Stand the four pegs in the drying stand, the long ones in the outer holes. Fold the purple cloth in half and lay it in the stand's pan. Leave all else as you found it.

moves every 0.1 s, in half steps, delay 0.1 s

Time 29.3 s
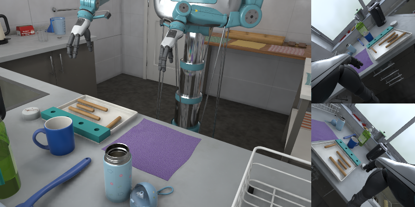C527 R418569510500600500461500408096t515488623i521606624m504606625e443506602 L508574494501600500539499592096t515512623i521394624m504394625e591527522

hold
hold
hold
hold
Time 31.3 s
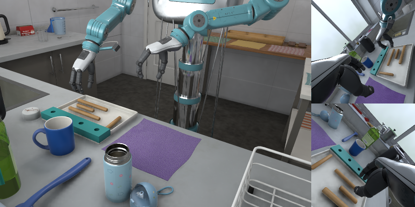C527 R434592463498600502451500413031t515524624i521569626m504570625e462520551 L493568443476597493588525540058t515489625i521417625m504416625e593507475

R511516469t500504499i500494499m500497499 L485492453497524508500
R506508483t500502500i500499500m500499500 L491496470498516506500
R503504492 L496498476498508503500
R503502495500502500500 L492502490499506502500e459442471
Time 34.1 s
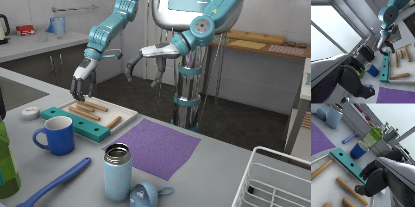C527 R436595456497600501448500414027t515526624i521567626m504568625e464529546 L488565425466594494593535514060t515491625i521415625m504416625e572481457

Re494540510 Le515504484
Re492540509 Le517504485
R501498498e493542507 Le517506485
Re494544506 Le517508485
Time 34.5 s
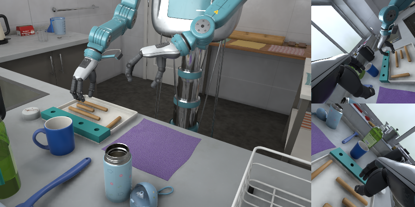C527 R436595456497600501448500414027t515526624i521567626m504568625e463538548 L488565425466594494593534514060t515491625i521415625m504416625e575482454

Re492544505 Le516508486
Re492544505 Le515508488
Re492542502 Le515510488
Re492542502 Le514510490
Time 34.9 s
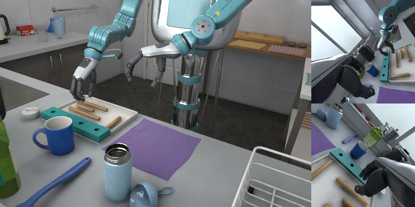C527 R436595456497600501448500414027t515526624i521567626m504568625e461548549 L488565425466594494593534514060t515491625i521415625m504416625e579485451

Re491542499 Le514510490
Re492542497 Le513510491
Re492542497 Le513508491
Re492542495 Le510508492
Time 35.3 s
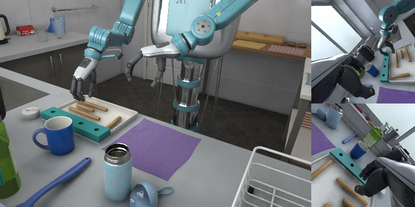C527 R436595456497600501448500414027t515526624i521567626m504568625e459557548 L488565425466594494593535514060t515491625i521415625m504416625e582487449

R500500500e490542494 Le509508494
Re491542492 Le509508494
Re492540490 Le508508495
Re492538490 Le505506496
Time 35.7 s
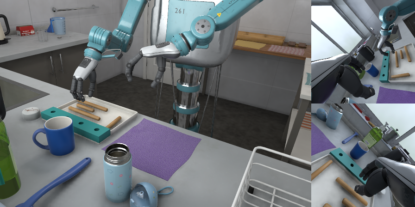C527 R436595456497600501448500414027t515526624i521567626m504568625e457565547 L488565425466594494593534514060t515491625i521415625m504416625e584489448

Re490536489 Le504504498
Re490536489 Le504504498
Re491536487 Le503504499
Re490536486 Le500502500
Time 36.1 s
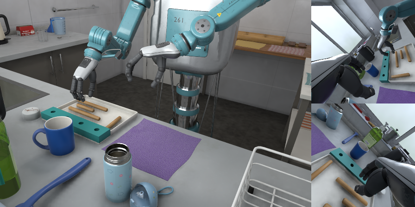C527 R436595456497600501448500414027t515526624i521567626m504568625e456573544 L488565425466594494593534514060t515491625i521415625m504416625e585490447

Re489536484 Le499500502
R500502500e489538484 Le498500503
Re490538482 Le497500505
Re490532482 L500502500e497498505
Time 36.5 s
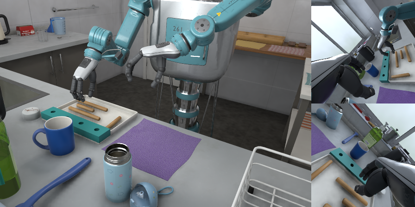C527 R436595456497600501448500414027t515526624i521567626m504568625e453581541 L488565425466594494593535514060t515491625i521415625m504416625e585490448

Re493526486 Le496498507
Re494520487 Le497498505
R500502500e495518490 Le497500505
R500502500e496516491 Le497500505
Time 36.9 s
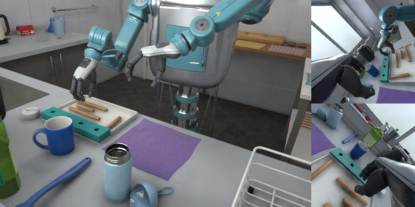C527 R436595456497600501448500414027t515526624i521567626m504568625e452585538 L488565425466594494593535514060t515491625i521415625m504416625e585490448

Re495514492
L500502500
Re498508496 Le496500502
R500502500
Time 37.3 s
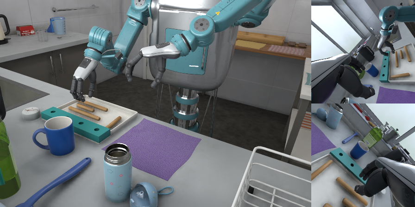C527 R436595456497600501448500414027t515526624i521567626m504568625e451588537 L488565425466594494593535514060t515491625i521415625m504416625e584490449

hold
hold
hold
hold
R500502500500498500500 L500504500
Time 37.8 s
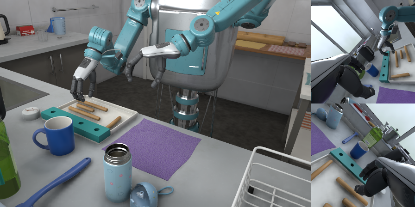C527 R436596456497600501448500414027t515526624i521567626m504568625e451588536 L488566425466594494593534514060t515491625i521415625m504416625e584490449

R501500498499492502500 L502514501
R503500499501484503500 L502528501
R508502495501470503500 L503554502503498499500
R511502490500458504500 L505574503
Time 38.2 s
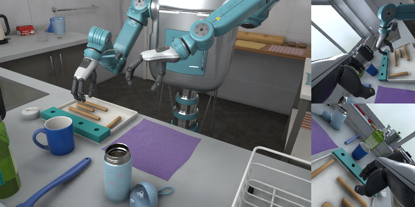C527 R437596456495600501459499409027t515526624i521567626m504568625e449588538 L489572426466594495593534515060t515491625i521415625m504416625e587499445

R516502486498446506500 L508582503
R522502483498438506500 L508578503
R527504480497434505500 L505562503
R531506474496434507500 L502542501
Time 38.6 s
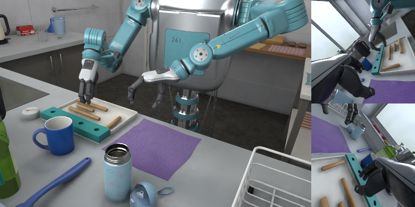C527 R441596452491600497502497400027t515526624i521567626m504568625e444585539 L490588427467594495593534515060t515491625i521415625m504416625e593520440

R534508472497434508500 L501520498502498501500
R536508470498436506500
R537510472498436506500 L500500500500500500500
R533512474498434506500
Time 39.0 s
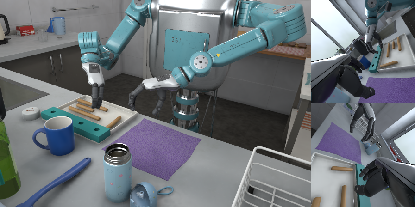C527 R448598446488599491548497412027t515526624i521567626m504568625e441581534 L490590426466594495593534516060t515491625i521415625m504416625e593523440

R530512476498434506500
R525512480497436505500
R519514486497442505500
R511512490497450505500
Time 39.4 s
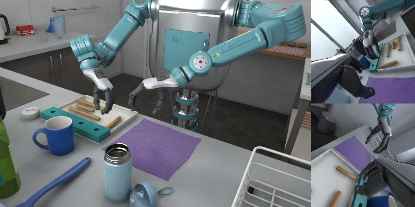C527 R454601441490598484582499443027t515526624i521567626m504568625e440575527 L490590426466594495593534516060t515491625i521415625m504416625e593523440

R506506494500464504500
R502502497500476504500
R503502499499488502500
R500504500
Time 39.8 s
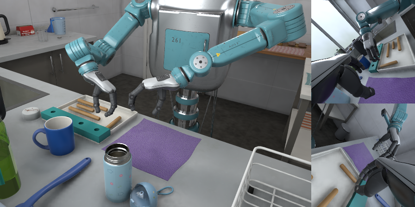C527 R455602440491598481592501461027t515526624i521567626m504568625e439573523 L490590426466594495593534516060t515491625i521415625m504416625e593523440

R500504500
hold
hold
hold
R499500502500508500500
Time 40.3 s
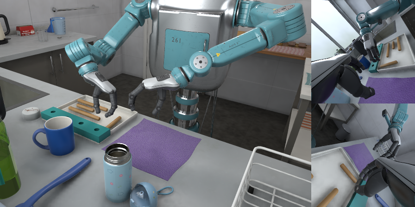C527 R455602440491598481592501460027t515526624i521567626m504568625e440573523 L490590426466594495593534516060t515491625i521415625m504416625e593523440

R497500501501516498500
R495500504502530497500e505520518
R490500508500542496500
R485498512502554494500
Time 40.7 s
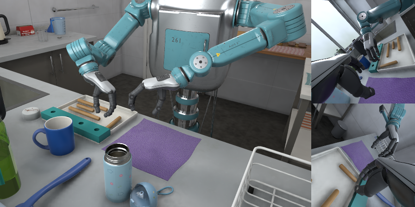C527 R454602441490598483584500446027t515526624i521567626m504568625e440577527 L490590426466594495593534516060t515491625i521415625m504416625e593523440

R479496518503562492500
R474496522502566494500
R471498527502566494500
R468498527503564492500
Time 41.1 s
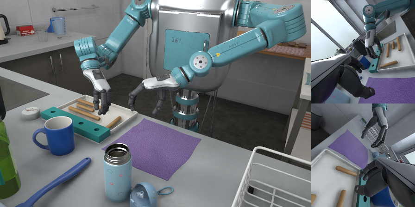C527 R449601445488599490552497415027t515526624i521567626m504568625e441582536 L490590426466594495593534516060t515491625i521415625m504416625e593523440

R467500529503564492500e519526529
R468502527502566494500
R471504527502566494500
R473504523503566492500
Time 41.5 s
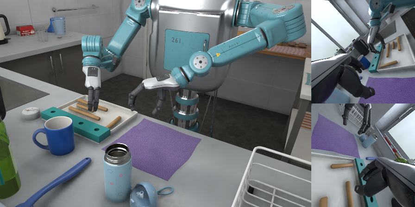C527 R442601452491599496506496400027t515526624i521567626m504568625e445587541 L490590426466594495593534516060t515491625i521415625m504416625e593523440

R475506520503564492500
R481508514503558495500
R488510511503550495500
R494506506502536497500
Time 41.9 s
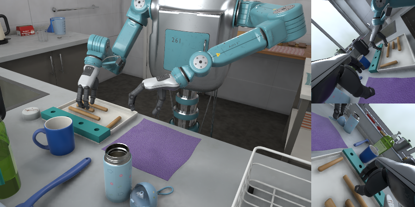C527 R438603456495600501462499407027t515526624i521567626m504568625e451590541 L490590426466594495593534516060t515491625i521415625m504416625e593523440

R496502502501522498500
R498500499500510500500
R500504500
hold
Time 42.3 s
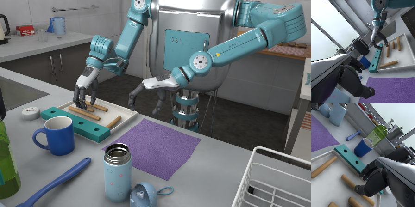C527 R437603456497600502449500414027t515526624i521567626m504568625e453591540 L490590426466594495593534516060t515491625i521415625m504416625e593523440

hold
hold
R500512500
R501524503
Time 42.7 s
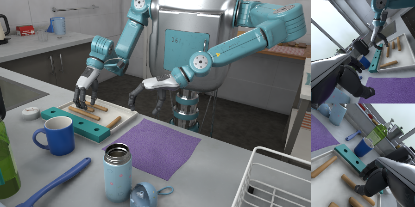C527 R437604456497600502449500414027t515526624i521567626m504568625e453591540 L490590426466594495593534516060t515491625i521415625m504416625e593523440

R501536503
R501542503t500503500i500496500m500497500
R500538500t500505500i500494500m500495500
R500528500t500505500i500494500m500495500
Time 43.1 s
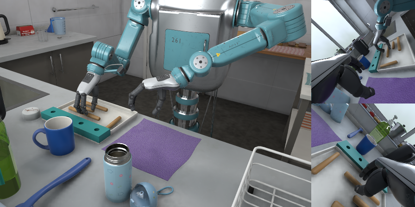C527 R437612457497600502449500414024t515527624i521566626m504566625e455593544 L490590426466594495593534516060t515491625i521415625m504416625e593523440

R500514500t500505500i500494500m500495500
Rt500505500i500494500m500495500
R502504501503500499500t500505500i500493500m500495500
Rt499500500i500492499m500494500
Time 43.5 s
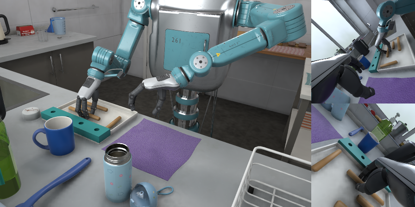C527 R437614457496600501449499414013t515532625i521561626m504560626e455593544 L490590426466594495593534516060t515491625i521415625m504416625e593523440

Rt500503499i500495498m500499499
R503504502501500498500t501509497i500493497m500498498
R502492501496502495500t501515495i499491496m500498498
R501474498488506490500t501515495i499490496m500496498
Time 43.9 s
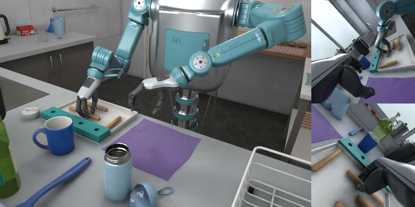C527 R437614456497600502449500414012t515532625i521559626m504559625e455593544 L490590426466594495593534516060t515491625i521415625m504416625e593523440

R503452492477512480500
R505436484468518472500
R510426473458524466500e509502501
R514422464451528462500e500500504
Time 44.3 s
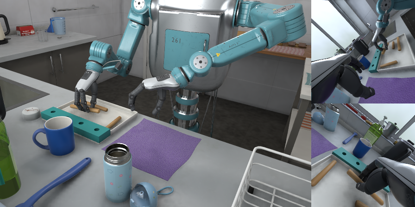C527 R439603453512598482440493420010t515534624i521558626m504559625e458594544 L490590426466594495593534516060t515491625i521415625m504416625e593523440

R520426454449528460500e507502500
R525436447449528460500e514504497
R525446442448528459500e514506500 L500500500
R527458443448528459500e518508505
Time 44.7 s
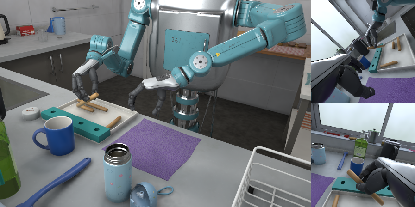C527 R444587442530577444422486439010t515534624i521558626m504559625e459594544 L490590426466594495593534516060t515491625i521415625m504416625e593523440

R526470448448528459500e529510507
R524480456448528459500e541512507
R519494467453524463500e548514507
R513500475461520468500e552512505
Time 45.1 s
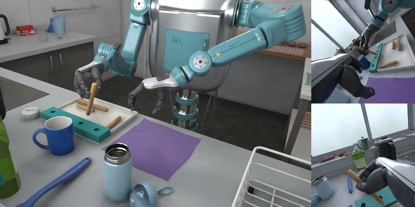C527 R449580430533541415408492461010t515534624i521558626m504559625e467597545 L490590426466594495593534516060t515491625i521415625m504416625e593523440

R509500487472516477500e538508503
R506498494481512485500e522504502
R502502497e505502503
R501504498497502498500e493498503
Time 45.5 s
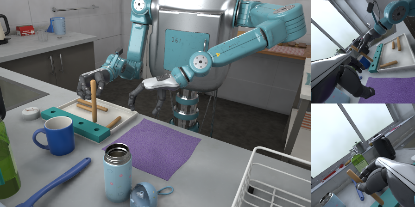C527 R450579427528519406404500471010t515534624i521558626m504559625e472598545 L490590426466594495593534516060t515491625i521415625m504416625e593523440

Re488498504
R499502502
hold
hold
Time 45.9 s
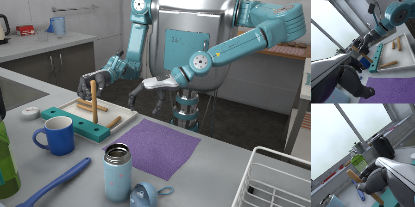C527 R450580427528518406404500472010t515534624i521558626m504559625e471598546 L490590426466594495593534516060t515491625i521415625m504416625e593523440

R500502500497500498500e493500503
R500506500492500497500e495500508
R500512500489500495500e504502509
R502514501487500494500e512504510
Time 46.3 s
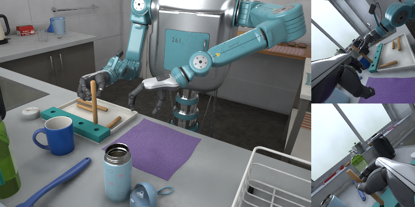C527 R450580427528514405404500472010t515534624i521558626m504559625e470598547 L490590426466594495593534516060t515491625i521415625m504416625e593523440

R501516503489500495500e518506509
R501516503490500496500
R500520500494500498500
R500524500
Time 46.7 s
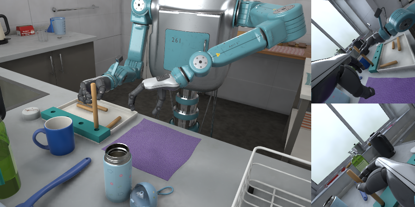C527 R450583427528506404404501472010t515534624i521558626m504559625e474599549 L490590427466594495593534516060t515491625i521415625m504416625e593523440

R500528500
R500530500
R500526500
R500520500
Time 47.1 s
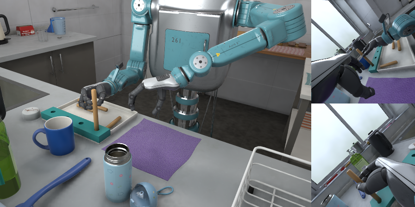C527 R450589427528506404404501472010t515534624i521558626m504559625e477599549 L490590426466594495593534516060t515491625i521415625m504416625e593523440

R500510500
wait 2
Rt501507498i500495498m500498499
R500504500t499500500i500499500m500499500
R500502500t500499500i500501500m500501500
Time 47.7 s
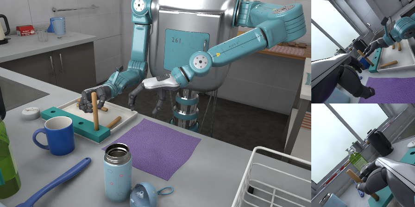C527 R450591427528505404404500472011t516533624i521559626m504559625e478599549 L490590426466594495593534516060t515491625i521415625m504416625e593523440

Rt500499500i500502500m500502500
Rt500498500i500502500m500503500
Rt500498500i500503500m500503500
Rt500492500i500509500m500508500
Rt500489500i500512500m500511500
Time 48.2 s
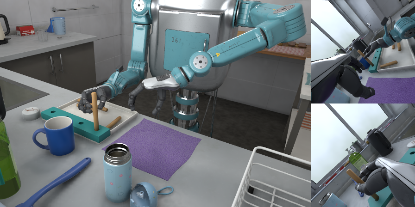C527 R450591427528506404404501472020t515529624i521563626m504564625e478599549 L490590426466594495593534516060t515491625i521415625m504416625e593523440

R500498504t500491500
R497498512499498502500
R493496522500494507500
R490492527500488514500
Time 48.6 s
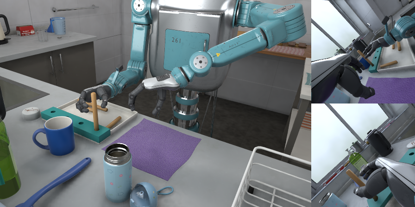C527 R450591429529506405404500471037t515521624i521573626m504573625e477599550 L490590426466594495593534516060t515491625i521415625m504416625e593523440

R488490533500478526500
R491490537500470538500
R493492536499462547500
R497494534500458552500
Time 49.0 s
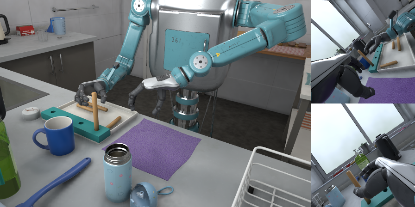C527 R449589437546516412416475452038t515520624i521573626m504573625e453594562 L490590427466594495593534516060t515491625i521415625m504416625e593523440

R501500529500456555500
R505504525500456555500t500504500i500495500m500497500
R509508523500456555500t500503500i500497500m500499500
R513512520499454557500t500507499i500494499m500498500
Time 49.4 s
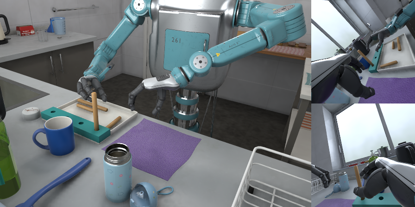C527 R451590443560539430451448430033t515522624i521570626m504571625e430579565 L490590426466594495593534516060t515491625i521415625m504416625e593523440

R517514518499454557500t500503500i500498500m500496500e440432476
R519516515502456556500t500504499i500495499m500498499e451438469
R521520511502456556500t500500501i499500500m500498500e460440462
R522522510500456555500i500501500m500499500
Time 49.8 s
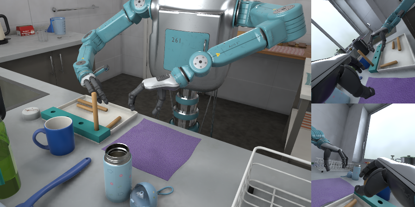C527 R455595447558564450500438421026t515526624i521566625m504569625e420566559 L490590426466594495593534516060t515491625i521415625m504416625e593523440

R523522508500456555500t500499500i500502500
R526522507500456555500
R524522503500456555500
R524522503500456555500
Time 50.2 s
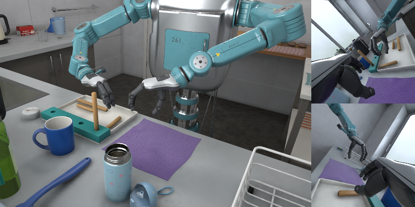C527 R459600449544583465542446427027t515526624i521568625m504568625e416559552 L490590426466594495593534516060t515491625i521415625m504416625e593523440

R522520502502456556500
R519520500500456555500
R514516500499462549500
R511512502501468543500
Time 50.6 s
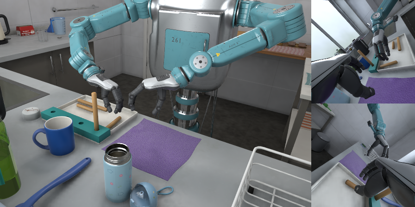C527 R462606450514596475583475449028t515525624i521568625m504568625e415549538 L490590426466594495593534516060t515491625i521415625m504416625e593523440

R507506500501476532500
R506500499500484519500
R503502499499492509500
R502502501501498503500
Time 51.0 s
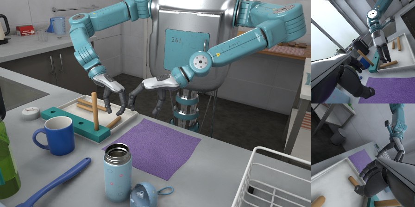C527 R463606450501597476591490461028t515525624i521568625m504568625e416546534 L490590426466594495593534516060t515491625i521415625m504416625e593523440

R500504500
R500502500
hold
hold
R501514498
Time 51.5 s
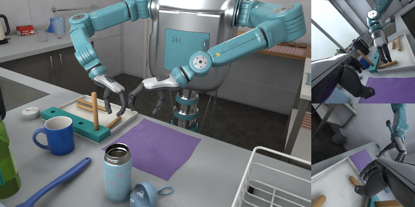C527 R463607450501597477591490460028t515525624i521568625m504568625e416547534 L490590426466594495593534516060t515491625i521415625m504416625e593523440

R502526497
R502530497
R500526500
R500518500
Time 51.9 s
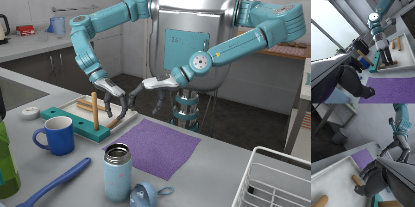C527 R463612450501597477591490460028t515525624i521568625m504568625e418549533 L490590426466594495593534516060t515491625i521415625m504416625e593523440

R500510500
R496504500504502500500
R492502502511502502500
R490502501519500503500
